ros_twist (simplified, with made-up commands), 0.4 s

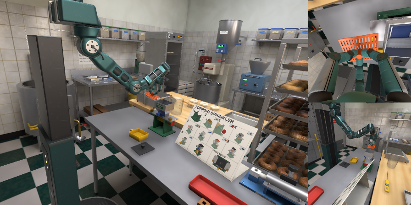R 590 57 283, -11 30 -95, -61 -77 -17, 10, tips 0 -14 152, 11 7 152, -11 7 152. Base. Camera -288 -886 634, 65 69 -32, 74 -67 6

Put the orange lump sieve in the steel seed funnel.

twist: {linear: {x: 0.025, y: -0.213, z: 0.002}, angular: {x: -0.38, y: -0.04, z: -0.11}}
gripper: {position: 0.000}
thumb: {thumb_x: 0.000, thumb_y: 0.000, thumb_z: 0.000}
index: {index_x: 0.000, index_y: 0.000, index_z: 0.000}
middle: {middle_x: 0.000, middle_y: 0.000, middle_z: 0.000}
cmd_vel: {linear: {x: 0.000, y: 0.000}, angular: {z: 0.000}}
